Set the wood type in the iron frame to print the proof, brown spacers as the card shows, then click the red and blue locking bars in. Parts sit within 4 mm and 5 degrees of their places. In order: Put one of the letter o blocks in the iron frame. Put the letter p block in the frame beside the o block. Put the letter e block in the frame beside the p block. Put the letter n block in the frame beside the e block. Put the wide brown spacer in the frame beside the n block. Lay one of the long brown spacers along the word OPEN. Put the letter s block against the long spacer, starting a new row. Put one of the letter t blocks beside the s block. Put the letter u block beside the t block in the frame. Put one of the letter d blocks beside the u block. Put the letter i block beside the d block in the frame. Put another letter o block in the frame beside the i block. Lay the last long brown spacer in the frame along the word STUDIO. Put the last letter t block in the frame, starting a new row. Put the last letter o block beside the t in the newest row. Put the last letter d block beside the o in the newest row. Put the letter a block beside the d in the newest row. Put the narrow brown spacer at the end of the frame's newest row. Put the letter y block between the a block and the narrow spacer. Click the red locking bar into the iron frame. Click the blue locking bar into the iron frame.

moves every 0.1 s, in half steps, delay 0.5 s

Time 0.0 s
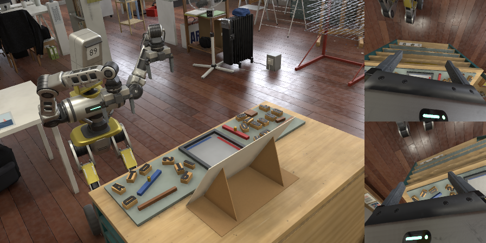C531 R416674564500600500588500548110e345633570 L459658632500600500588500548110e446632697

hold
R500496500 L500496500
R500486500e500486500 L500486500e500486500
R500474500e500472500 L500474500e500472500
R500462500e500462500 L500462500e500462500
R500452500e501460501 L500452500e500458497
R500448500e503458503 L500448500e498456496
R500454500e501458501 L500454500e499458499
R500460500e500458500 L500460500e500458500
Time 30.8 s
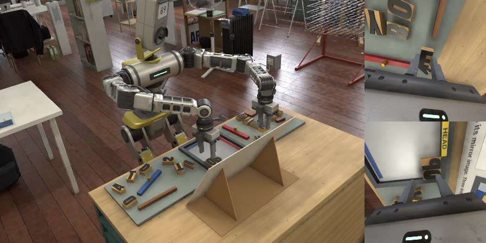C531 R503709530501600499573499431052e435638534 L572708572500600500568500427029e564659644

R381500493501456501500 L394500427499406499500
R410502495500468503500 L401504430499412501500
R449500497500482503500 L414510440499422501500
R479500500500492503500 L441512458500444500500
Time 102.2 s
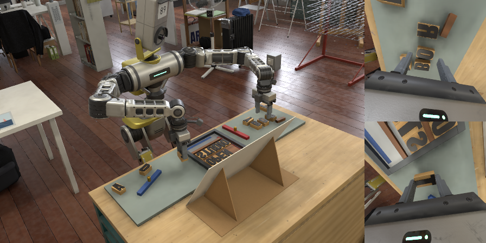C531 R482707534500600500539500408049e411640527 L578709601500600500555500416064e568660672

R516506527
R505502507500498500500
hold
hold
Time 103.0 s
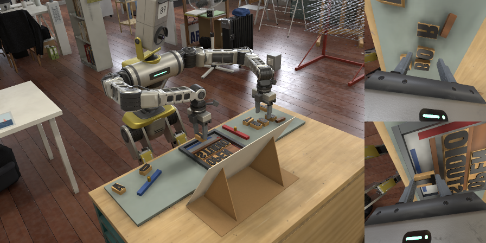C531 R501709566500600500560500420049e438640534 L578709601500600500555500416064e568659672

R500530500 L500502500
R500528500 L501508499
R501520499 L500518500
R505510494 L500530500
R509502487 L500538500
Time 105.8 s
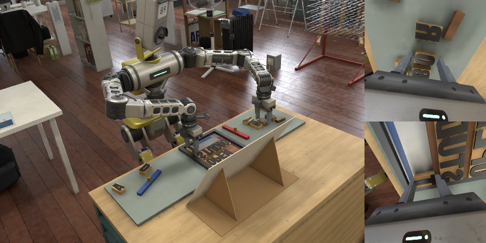C531 R490716551500600500560500420049e424644529 L579717601500600499555499417064e567662673

R500482500 L500478500500500500492
R500470500 L499462499
R499462499500502500500 L494450497
R484468491500512500500 L474456487e502482491
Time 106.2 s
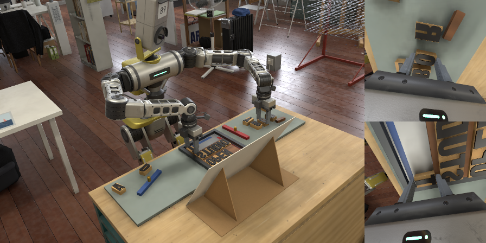C531 R490716551500600500560500420052e424644529 L579717601500600499555499417050e567662673

R461486481500528500500 L446474470501498501500e503488473
R429498463500548500500e421492489 L417490455
R399500448500568500500e388494491 L393498442500498500500
R382498440500582500500e367498499 L379500437500498500500
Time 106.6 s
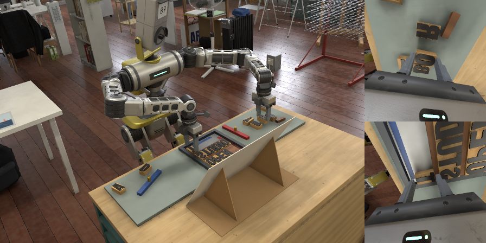C531 R490712551500600500560500420052e423642529 L578712601500600499556499417050e567661673

R375502439501586501500e366506512 L376500435500498500500
R378502439501586501500e368510524 L377500433500498500500
R382500440500582500500 L377500433499498501500
R399500450499570501500 L376500435499496501500
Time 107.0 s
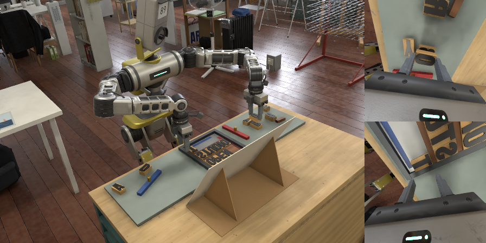C531 R479709546500600500537500407052e413640527 L565707594500600500556500417050e568659667

R429500466500550503500 L377500436
R462500479500528503500 L380502436500498500500
R484500491 L382502434
L395504444499498501500
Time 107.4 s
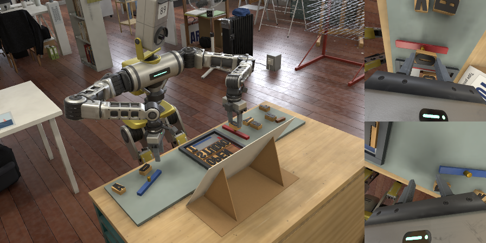C531 R453709533501600500475501403052e385641530 L538707580501600500558500418050e565661649

L420510458e447498442
L452512473
L479506487
hold
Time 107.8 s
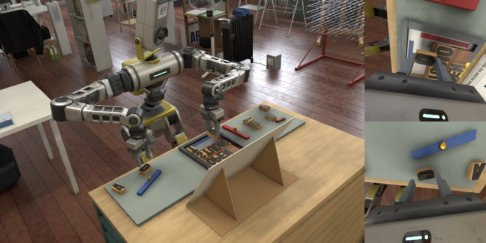C531 R439709526500600500445500416052e369644536 L512707566501600500559500420050e555663627

hold
hold
hold
R503500500500500500511 L500506500501498499500
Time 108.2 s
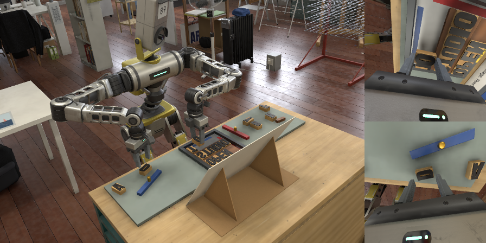C531 R439709526500600500445500416052e368644536 L497709558500600500560500420050e543663613

R504500498 L499514501
L499526501
R500502500 L500532500
R500508500 L500528500
R500518500 L501518499
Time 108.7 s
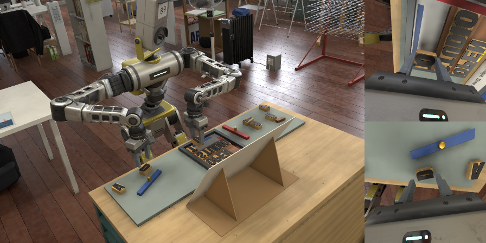C531 R439709526500600500446500416052e368644536 L497709558500600500560500420050e543663613

R500530500 L498510493
R500538500 L497504489
R500532500 L497500489
R500518500 L498498493
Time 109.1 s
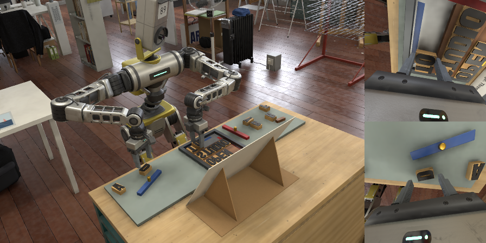C531 R440709526500600500446500416063e369644536 L496715558500600500561500421050e542665613

R501506501 L500500497
L500500500
R500500500
hold
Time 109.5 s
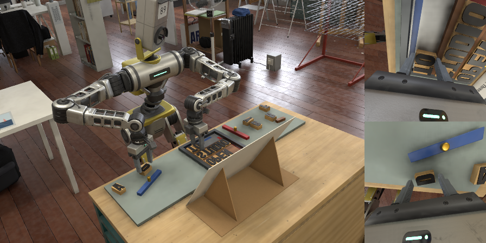C531 R440716526500600500445500416063e370646535 L496716556500600500561500421050e541667612

hold
R500500500499500499480 L500502500500500500510
L500502500500500500503
hold
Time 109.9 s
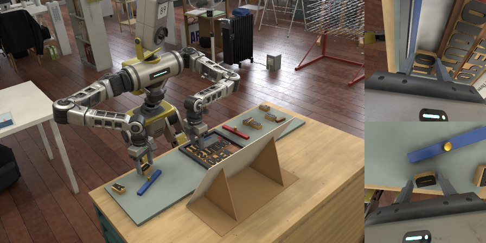C531 R440717526500600500446500416063e370646535 L496716556500600500561500421050e541666612

hold
L500492500
R500500500500500500492 L500480500
R500492500 L500470500
R500480500 L501464501
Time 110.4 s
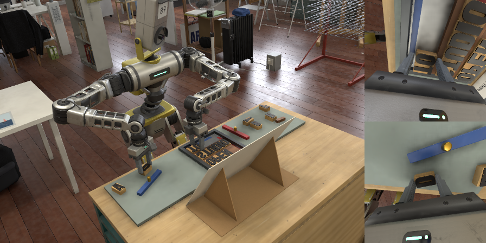C531 R440717526500600499446500416050e370646535 L496716556500600500561500421053e541667612

R501464501 L516468509
R504452504500498500500 L539484519500502500500
R525454514501486501500e518478492 L573496533500504500500
R554472530501470501500e553476477 L602500548500506500500
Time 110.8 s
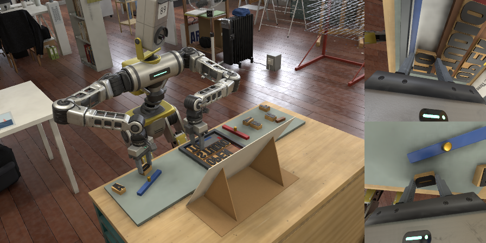C531 R440717526500600499446500416049e370646535 L496715556500600500561500421053e541666612

R583490548500454500500e585472468 L621500557500506500500
R605500562500442500500 L625500558501506501500
R617500567500434500500 L624500560501506501500
R622500571501432499500 L625500561500506500500
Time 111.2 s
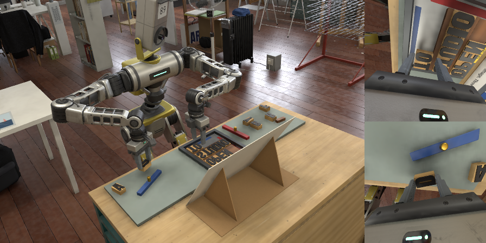C531 R440710526501600499446500416049e369645536 L500709558501600500560500420053e544663614

R622500571501432499500 L627500559500506500500e535486593
R620498570500432497500 L625500558501506499500
R616500569500436497500e629496521 L625500558501506499500
R611504565501440499500 L627500559500506500500
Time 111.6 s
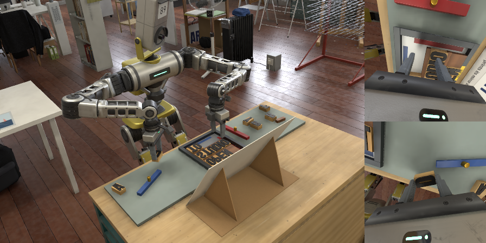C531 R456707536500600500475500403049e386639530 L524709569500600500557500418053e558663632

R589508550500450500500 L627500559500506500500
R557510532499466499500 L625500558501508499500
R529508515500484497500 L622498558500508497500
L621498557499506499500
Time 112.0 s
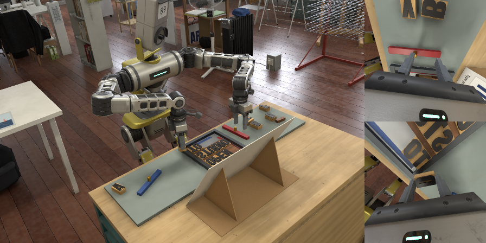C531 R482707551500600500525500403049e415638528 L551709582500600500553500415053e566661652

L603500549500504500500
R500500497500500500500 L573500536501504499500e500490506
L542498519
hold
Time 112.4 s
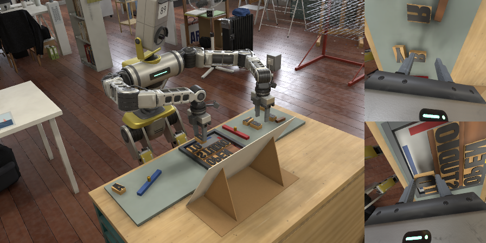C531 R501708562500600500558500419049e436639534 L578709594500600500549500413053e568659665

L503500500
hold
hold
R499506501 L500500500500500500477
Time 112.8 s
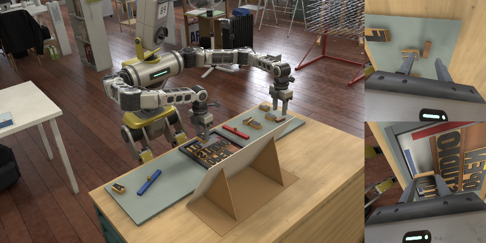C531 R503709562500600500560500420049e437640534 L600709605500600500545500411053e568658669

R499514501
R499526501
R499532501500498500500
R500528500
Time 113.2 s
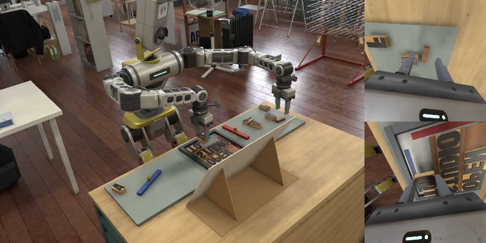C531 R503709562500600500560500420049e437640534 L602709606500600500545500411053e568658669

R501520499
R500510494
R497502489
R497500489
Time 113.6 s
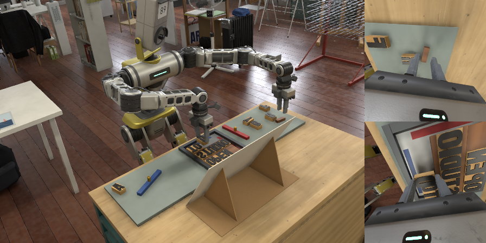C531 R502712562500600500560500420049e438642534 L602709606500600500545500411030e568658669

R498500493
hold
hold
R500502500
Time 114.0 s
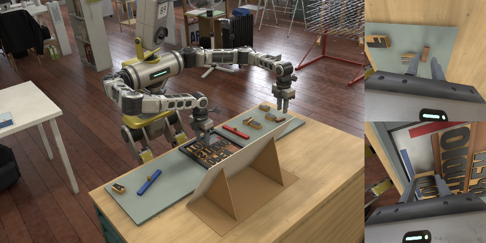C531 R502716562500600500561500421049e438644534 L602709606500600500545500411030e568658669

hold
hold
R500500500499500501510
R500500500500500500503
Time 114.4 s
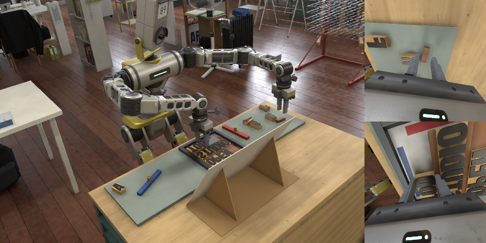C531 R502716561500600500561500421049e437644534 L602709606500600500545500411030e568658669

R500498500
R500488500
R500476500
R499466499 L500500500
R494466497499506501500
R478476486499522501500
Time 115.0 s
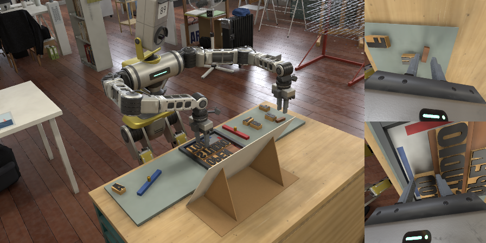C531 R502716561500600500561500420052e437644534 L602709606500600500545500411030e568658669

R459490471501540501500
R432500450501564499500
R414500437500582500500
R405500432500590500500e393490479
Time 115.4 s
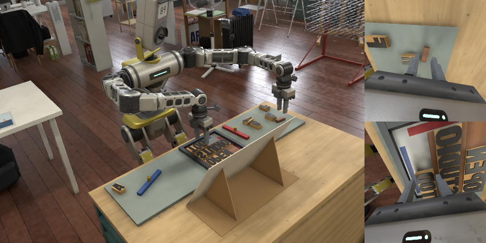C531 R502711560500600500560500420052e436642533 L602709606500600500545500411030e568658669

R403500432500592500500e390490488
R401500430501594501500e391496496
R403500429501594501500
R404500430499594501500
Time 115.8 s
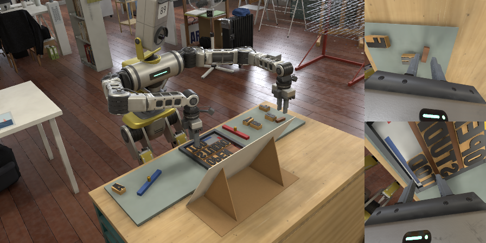C531 R491709553501600500527500404052e427640530 L602709606500600500545500411030e568658669

R404500430499594501500
R404500430501592501500
R403502429501592501500
R403500429499594501500
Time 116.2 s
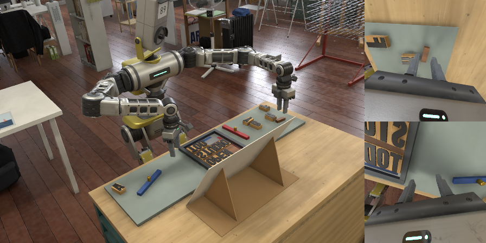C531 R470709538501600500460501409052e403638527 L602709606500600500545500411030e568658669

R404500430499594501500e430514534
R403500432499592501500e441512533
R405500432500590500500e451512531
R417500440500580500500
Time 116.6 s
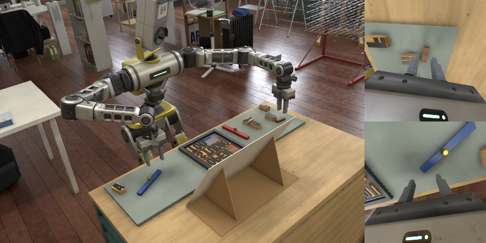C531 R449709523501600501410501456052e380641531 L602709606500600500545500411030e568658669

R431500451500566503500
R457500470500540503500
R481500486500518500500
hold
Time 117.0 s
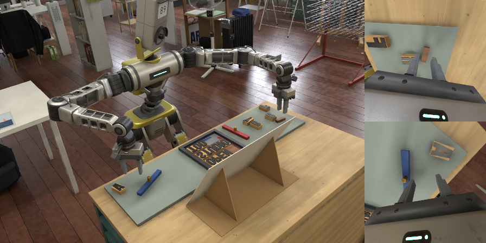C531 R428709508500600500403501524052e365645538 L602709606500600500545500411030e568657669

hold
R500500500499500501500
hold
hold
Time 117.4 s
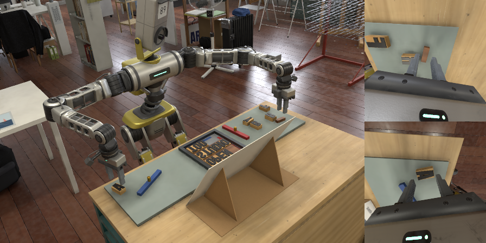C531 R415709499500600500421500561052e358647543 L602709606500600500545500411030e568658669

R503508500500498500511
R504518501
R503532503
R501538501
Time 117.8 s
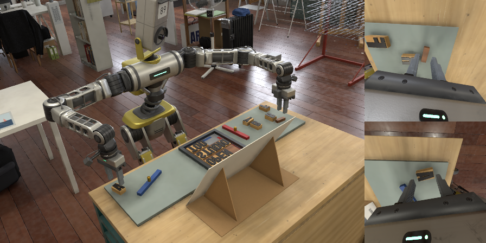C531 R415709499500600500422500562052e358647543 L602709606500600500545500411030e568658669

R500532500
R500520500
hold
hold
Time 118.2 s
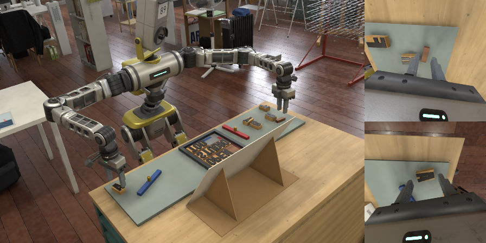C531 R416711499500600500421500561063e359647543 L602709606500600500545500411030e568658669

hold
R500500500500500500480
hold
hold
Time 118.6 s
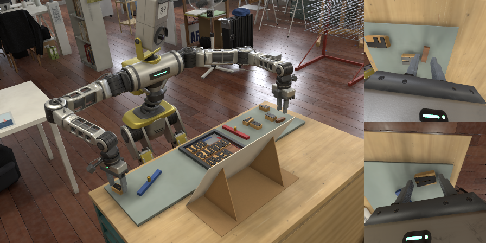C531 R416717499500600500421500561063e359648542 L602709606500600500545500411030e568658669

hold
R500492500500500500492
R500480500
R501464501
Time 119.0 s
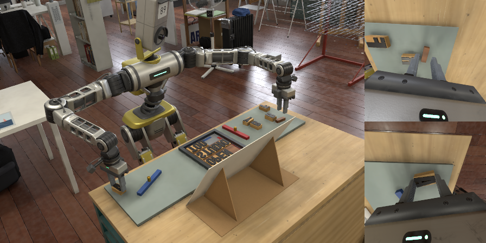C531 R416717499500600500421500561049e359648542 L602709606500600500545500411030e568658669

R504450504500496500500
R521454516500482500500
R546474533500458500500
R572492551500436500500
R590498567500420500500e544478472
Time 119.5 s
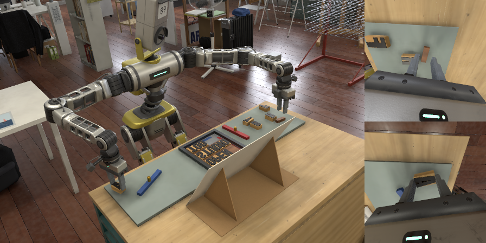C531 R416714499500600500421500561049e359648542 L602709606500600500545500411030e568658669

R602498575501410499500e556472467
R603500576501406499500
R602502578500406500500
R604500579500408500500
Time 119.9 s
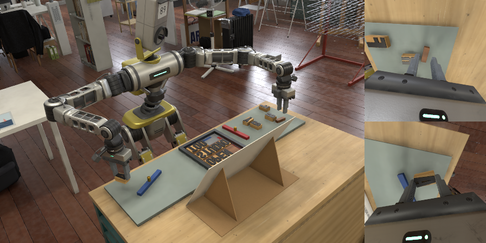C531 R422707504500600500410500543049e360646542 L602709606500600500545500411030e568658669

R605500578501408499500
R603500576501408499500e608482478
R603500576501408499500e614482486
R603498576500408500500
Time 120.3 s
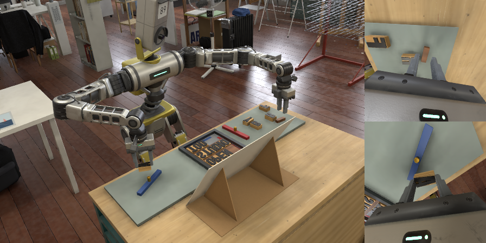C531 R444707520500600500403500477049e372642535 L602709606500600500545500411030e568658669

R603500576500406500500
R603500576501406499500
R603500576501408499500
R602500575500408497500
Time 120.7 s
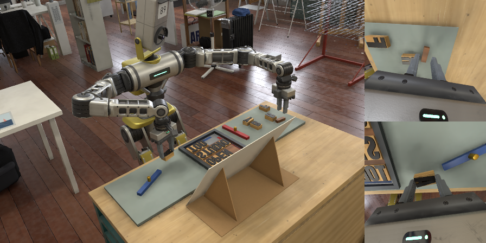C531 R466707536500600500440500420049e393638528 L602708606500600500545500411030e568658669

R590504567500418497500
R571510553501436499500
R547510531500458500500
R523506513499480499500
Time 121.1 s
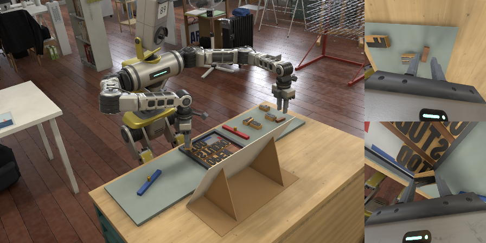C531 R489707553499600500505500400049e419638529 L602709606500600500545500411030e568657669

hold
hold
hold
hold
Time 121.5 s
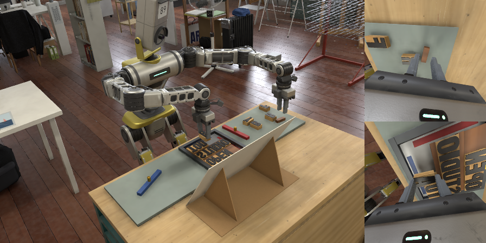C531 R506708566499600500557501418049e441641536 L602709606500600500545500411030e568657669

R500506497e501496501 L500500497
R500514497501500501500 L500500494
R501526499
R500534500 L500502500
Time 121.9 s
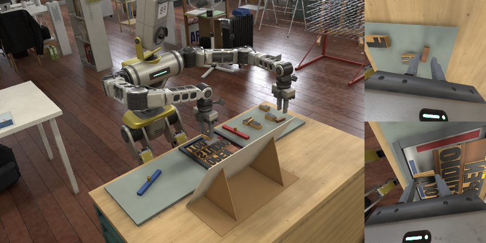C531 R508709567500600500561500421049e443641537 L602709606500600500545500411030e568657669

R500530500 L500508500
R499520499 L500520500
R498508493 L500536500
R497502489 L499548501
R498500490 L500542500
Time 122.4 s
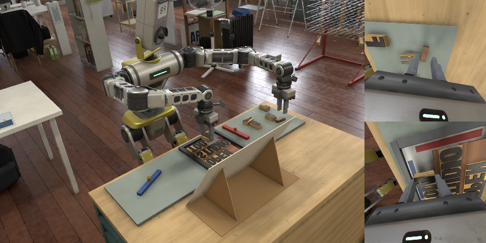C531 R508712567500600500561501421049e444642537 L602709605500600500545500411030e568657668

R498500493 L500530500
R500502497 L500516500
hold
hold
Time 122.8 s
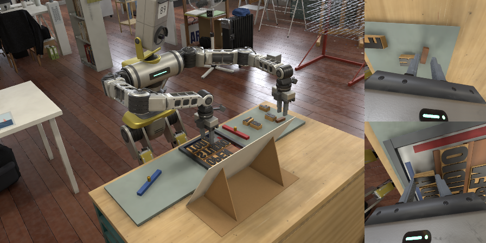C531 R508716566500600500561501421049e444645537 L602713605500600500545500411030e568659668

hold
R500502500500500500510 L500500500499500501480
R500502500500500500503
R500502500 L501500501500500500500
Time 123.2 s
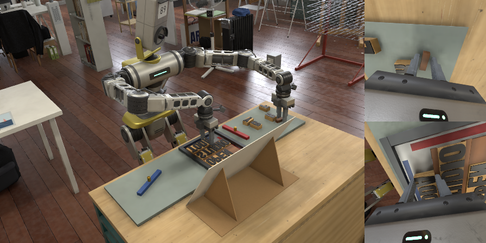C531 R508716565500600501561501420049e443645537 L602720605500600500545500411030e568662668

hold
R500494500 L500492500500500500493
R500482500 L500478500
R500470500 L499464499
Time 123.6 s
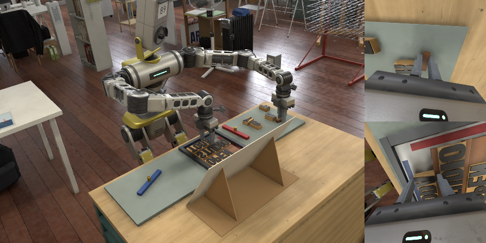C531 R508716565500600500561501420058e443645537 L602720605500600500545500411016e568662668

R499462499500502500500 L494452497500502500500
R490468493500512500500 L474456490500514500500
R473484482500530500500 L442472478500528500500
R456496466500552500500 L410490465500542500500
